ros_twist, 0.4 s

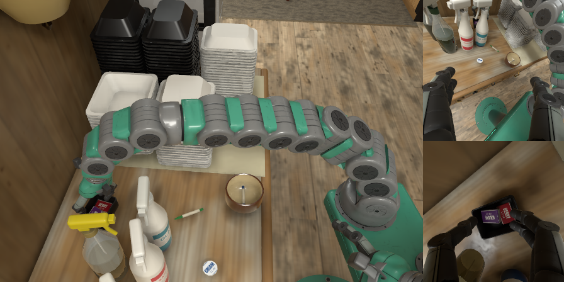R 861 -258 74, 30 -6 -95, -66 -73 -17, 57, tips 0 -37 146, 12 36 147, -12 37 147. L 381 73 338, 43 -58 -69, -64 -73 22, 126, tips 0 75 145, 12 -74 147, -12 -74 147. Camera 591 265 911, -8 -64 -76, -99 12 0

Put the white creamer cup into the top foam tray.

right_twist: {linear: {x: -0.153, y: -0.037, z: 0.141}, angular: {x: -0.04, y: 0.05, z: 0.32}}
right_gripper: {position: 0.054}
right_thumb: {thumb_x: 0.000, thumb_y: 0.004, thumb_z: 0.000}
right_index: {index_x: 0.000, index_y: -0.004, index_z: 0.000}
right_middle: {middle_x: 0.000, middle_y: -0.002, middle_z: 0.000}
left_twist: {linear: {x: 0.000, y: 0.001, z: 0.000}, angular: {x: 0.00, y: 0.00, z: 0.00}}
left_gripper: {position: 0.126}
left_thumb: {thumb_x: 0.000, thumb_y: 0.000, thumb_z: 0.000}
left_index: {index_x: 0.000, index_y: 0.000, index_z: 0.000}
left_middle: {middle_x: 0.000, middle_y: 0.000, middle_z: 0.000}
